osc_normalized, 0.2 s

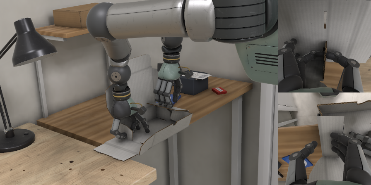R 540 -139 91, 5 4 -100, 0 100 4, 37, tips 0 -30 145, 23 24 145, 0 25 146, -23 27 146. L 581 60 10, 0 -5 -100, 5 100 -5, 0, tips 0 10 127, 23 -80 144, 0 -5 130, -23 -81 144. Base. Camera -354 1012 616, 64 -70 -32, -75 -66 -6

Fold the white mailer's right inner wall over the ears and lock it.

[-0.006, 0.033, -0.090, -0.124, -0.006, -0.010, 0.35, 0.000, 0.000, 0.000, 0.000, 0.000, 0.000, 0.000, 0.006, 0.000, 0.000, 0.000, 0.000, 0.000, 0.002, 0.000, 0.000, 0.000, 0.000, 1.00, 0.000, 0.000, 0.000, 0.000, 0.000, 0.000, 0.000, 0.000, 0.000, 0.000, 0.000, 0.000, 0.000, 0.000, 0.000]
